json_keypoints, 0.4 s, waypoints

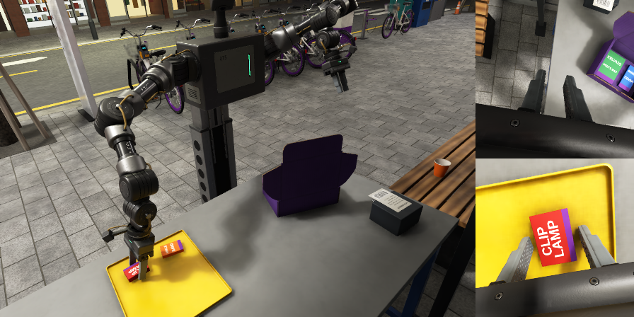R 453 -689 19, 0 -27 -96, -100 0 0, 62. L 491 270 356, 47 -4 -88, -8 -100 0, 25. Base. Camera 1166 -811 747, -69 53 -50, 63 77 -7
{"right": {"points": [453.4, -656.1, 134.7, 494.4, -688.9, 19.2, 412.0, -689.2, 19.4]}, "left": {"points": [435.4, 274.8, 462.5, 489.5, 247.6, 356.4, 493.1, 293.0, 356.4]}, "base": [0.0, 0.0, 0.000]}

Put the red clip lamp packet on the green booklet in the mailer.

{"right": {"points": [452.5, -656.1, 134.4, 483.1, -688.9, 19.2, 423.2, -689.1, 18.9]}, "left": {"points": [435.4, 274.8, 462.4, 489.6, 247.7, 356.3, 493.2, 293.0, 356.3]}, "base": [0.1, 0.0, 0.000]}
